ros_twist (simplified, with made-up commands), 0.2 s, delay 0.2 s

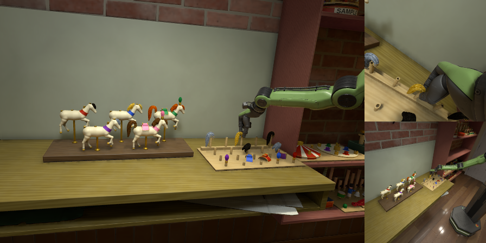R 543 -591 82, 2 -4 -100, 42 -91 5, 2, tips 15 34 125, 16 57 126, 6 44 74, -10 40 66. Base. Camera 604 588 412, 18 -95 -25, -98 -20 7

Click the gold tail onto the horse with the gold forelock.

twist: {linear: {x: 0.000, y: -0.001, z: 0.047}, angular: {x: -0.03, y: 0.00, z: 0.00}}
gripper: {position: 0.000}
thumb: {thumb_x: 0.002, thumb_y: 0.015, thumb_z: -0.003}
index: {index_x: 0.002, index_y: -0.013, index_z: -0.004}
middle: {middle_x: 0.000, middle_y: 0.001, middle_z: -0.007}
ring: {ring_x: 0.000, ring_y: 0.000, ring_z: -0.007}
cmd_vel: {linear: {x: 0.000, y: 0.000}, angular: {z: 0.00}}
